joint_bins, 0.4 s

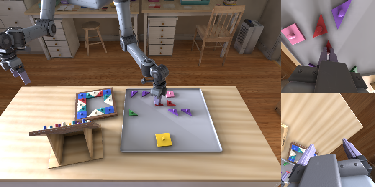R joints 35 -10 -20 74 11 -111 21, 581 -50 210, 0 0 -100, -16 -99 0, 94. L joints 0 3 51 92 23 -95 14, 259 588 29, 0 0 -100, 100 -4 0, 12. Torso joints 644. Camera 952 838 788, -64 -34 -69, -45 89 -1

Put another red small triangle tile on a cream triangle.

128 128 128 128 128 128 128 255 120 130 114 149 133 110 140 0 128
